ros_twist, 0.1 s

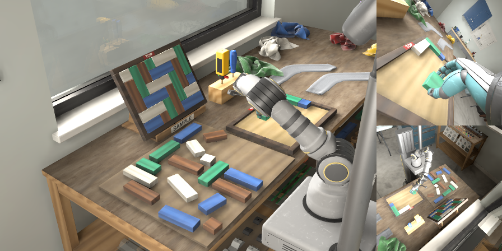R 455 -287 93, -5 -15 -99, -9 -98 16, 36, tips 13 15 104, 18 64 105, 3 64 105. Base. Camera -294 1040 959, 55 -65 -52, -78 -63 -3

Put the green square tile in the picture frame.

twist: {linear: {x: 0.159, y: -0.155, z: 0.004}, angular: {x: -0.17, y: 0.07, z: 0.09}}
gripper: {position: 0.022}
thumb: {thumb_x: 0.000, thumb_y: 0.000, thumb_z: 0.000}
index: {index_x: 0.000, index_y: 0.000, index_z: 0.000}
middle: {middle_x: 0.000, middle_y: 0.000, middle_z: 0.000}
cmd_vel: {linear: {x: 0.000, y: 0.000}, angular: {z: 0.00}}
